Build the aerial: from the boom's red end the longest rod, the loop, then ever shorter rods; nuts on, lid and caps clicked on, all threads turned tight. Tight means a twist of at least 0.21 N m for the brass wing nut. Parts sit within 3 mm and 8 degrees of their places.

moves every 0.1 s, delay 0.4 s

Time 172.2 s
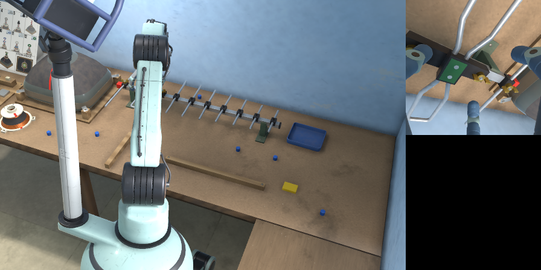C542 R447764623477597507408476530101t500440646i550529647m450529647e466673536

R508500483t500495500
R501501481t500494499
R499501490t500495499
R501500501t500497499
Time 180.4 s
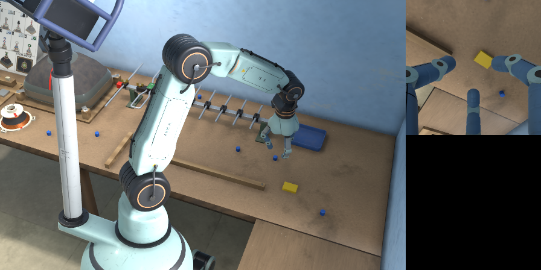C542 R572757517502600501595498469050t500467647i529517646m471517647e500653494

R500515500
hold
hold
hold
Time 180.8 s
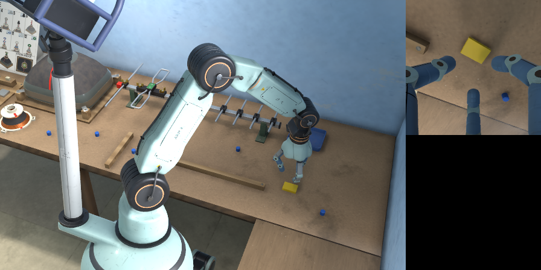C542 R579773511500600500593500463050t500467647i529517646m471517647e510658495

R500509500
R500518500
R500524501
R501526501
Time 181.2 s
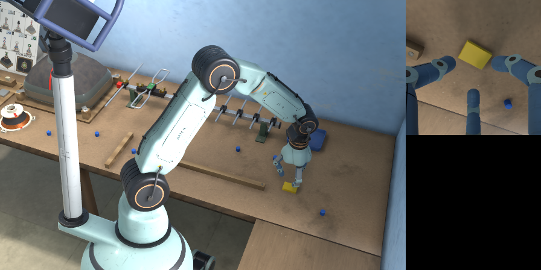C542 R579777511500600500593500462050t500467647i529517646m471517647e512660496

R501522501
R500516500
R500508500
hold
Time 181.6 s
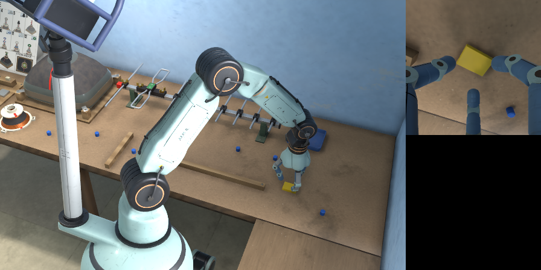C542 R579785511500600500593500462050t500467647i529517646m471517647e517664497

hold
R500504500500501500500t500505500i496498501m504498501
hold
R500504500500500500500t500506500i496498500m504497500
